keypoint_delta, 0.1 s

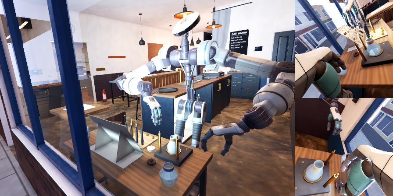R 34 378 966, 1 100 -5, 35 -5 -94, 36, tips 21 30 153, 34 86 154, 9 87 154. L 313 446 708, -26 96 6, 95 27 -19, 68, tips 21 -14 153, 34 -102 155, 9 -102 154. Base. Camera 1338, -1 22 98, 100 6 0

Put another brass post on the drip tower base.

R473483538505499499498501506t500499500i500500500m500500500 L500500501504501499495499501t500500500i500500500 B500500500
